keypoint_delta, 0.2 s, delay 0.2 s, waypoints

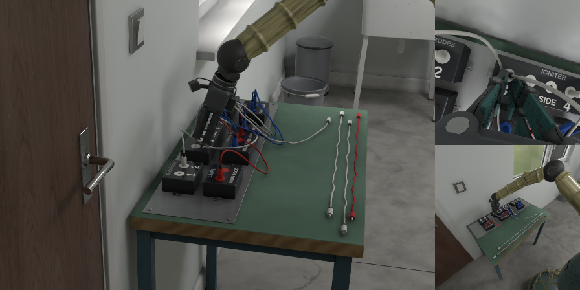R -21 717 1714, -32 95 8, 21 -1 98, 11. Camera 802, 1 40 92, 100 -2 0

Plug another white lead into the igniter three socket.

R499521501503499510499500487
